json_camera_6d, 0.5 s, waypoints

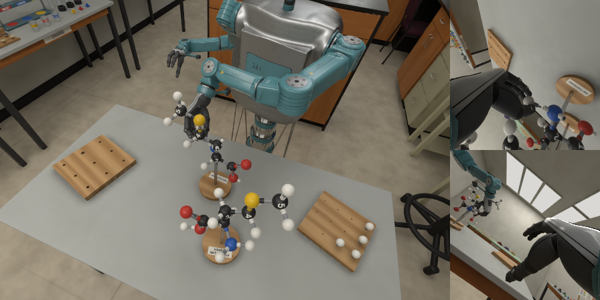R -251 -394 1149, -20 97 -13, -11 -16 -98, 88, tips 15 -5 125, 24 98 126, 7 98 125. L -85 -50 804, 19 97 -12, 89 -23 -39, 19, tips 15 -30 124, 24 -63 125, 6 -64 125. Base. Camera 779, 5 -64 -77
{"right": {"position": [-0.251, -0.394, 1.149], "rotation": [0.974, 0.180, -0.140, -0.112, -0.158, -0.981], "gripper": 0.088, "thumb": [0.015, -0.005, 0.125], "index": [0.024, 0.098, 0.126], "middle": [0.007, 0.098, 0.125]}, "left": {"position": [-0.085, -0.050, 0.804], "rotation": [0.407, 0.034, 0.913, 0.892, -0.227, -0.390], "gripper": 0.019, "thumb": [0.015, -0.030, 0.124], "index": [0.024, -0.063, 0.125], "middle": [0.006, -0.064, 0.125]}, "base": [0.000, 0.000, 0.000]}

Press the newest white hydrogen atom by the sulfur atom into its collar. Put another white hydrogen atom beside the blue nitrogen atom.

{"right": {"position": [-0.251, -0.394, 1.149], "rotation": [0.974, 0.180, -0.140, -0.112, -0.157, -0.981], "gripper": 0.088, "thumb": [0.015, -0.004, 0.125], "index": [0.024, 0.098, 0.126], "middle": [0.007, 0.098, 0.125]}, "left": {"position": [-0.081, -0.046, 0.805], "rotation": [0.403, 0.048, 0.914, 0.899, -0.206, -0.386], "gripper": 0.004, "thumb": [0.015, -0.037, 0.122], "index": [0.023, -0.059, 0.124], "middle": [0.006, -0.061, 0.124]}, "base": [0.000, 0.000, 0.000]}
